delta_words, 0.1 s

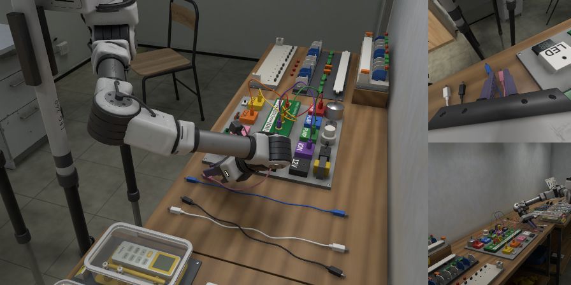R -9 642 840, -66 58 47, 58 1 81, 18. Base. Camera 677, 0 55 83, 100 0 0

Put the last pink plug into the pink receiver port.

R left 4 down 19 away 3 tipaway 1 B500500500
